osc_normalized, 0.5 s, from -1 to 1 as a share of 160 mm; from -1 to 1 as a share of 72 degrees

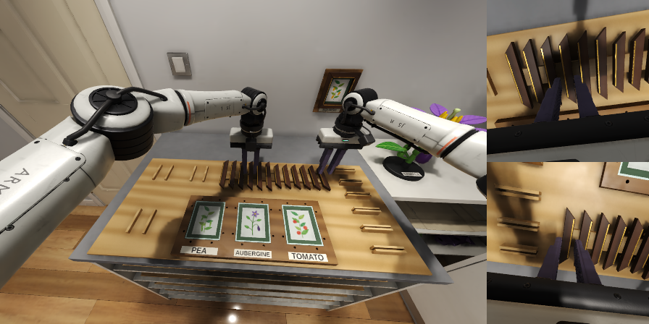R 588 -283 67, 0 0 -100, 1 100 0, 24. L 578 -3 67, 0 0 -100, -1 -100 0, 24. Base. Head 3 43. Camera 153 4 501, 73 3 -68, 4 -100 0

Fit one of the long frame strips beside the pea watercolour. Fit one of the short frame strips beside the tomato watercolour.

[-0.012, -0.010, -0.164, 0.000, 0.000, 0.000, 0.63, -0.005, -0.009, -0.161, 0.000, 0.000, 0.000, 0.62, 0.000, 0.000, 0.000, 0.000, 0.000]
